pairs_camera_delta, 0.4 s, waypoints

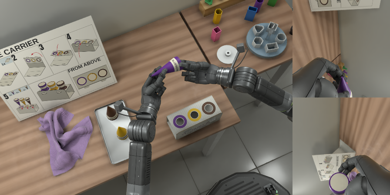R 112 -113 1062, -96 -13 -25, -23 -15 96, 58, tips 15 10 125, 23 84 126, 6 82 125, -10 41 66, -21 39 60. L 53 -88 1055, 55 -83 -2, 27 21 -94, 18, tips 16 -29 124, 24 -60 125, 7 -64 126, -10 -42 56, -22 -42 51. Base. Camera 2067, -7 -36 -93

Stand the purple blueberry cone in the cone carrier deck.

R: position x=+1 y=-1 z=+0 rotation rx=+0.0 ry=-0.1 rz=+0.0 grip=-28 thumb thumb_x=+0 thumb_y=+9 thumb_z=+0 index index_x=+0 index_y=-12 index_z=+0 middle middle_x=+0 middle_y=-4 middle_z=+0 ring ring_x=+0 ring_y=+0 ring_z=+1 little little_x=+0 little_y=+0 little_z=+0 | L: position x=+1 y=-1 z=+0 grip=-15 thumb thumb_x=+1 thumb_y=-12 thumb_z=-3 index index_x=-1 index_y=+4 index_z=-1 middle middle_x=+0 middle_y=+8 middle_z=-2 ring ring_x=-1 ring_y=+0 ring_z=+1 little little_x=+0 little_y=+0 little_z=+0 | base forward=+0 left=+0 turn_left=+0.0
